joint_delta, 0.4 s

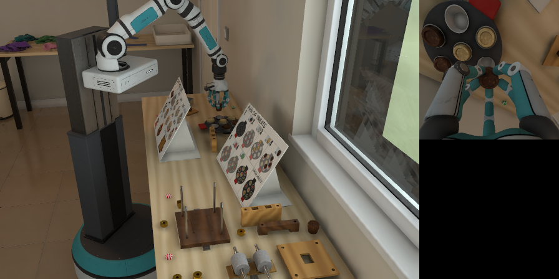R joints -51 52 97 1 32 -56, 404 427 952, -1 0 -100, -29 96 0, 35, tips 0 -25 147, 24 -8 146, 15 20 147, -15 21 147, -24 -8 146. Torso joints 872. Base. Camera 1236 -1414 1773, -39 80 -46, 90 43 0

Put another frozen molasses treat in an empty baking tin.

R509515490495492495485t500506497i493502497m494493496r505493496l507502497 B500500500
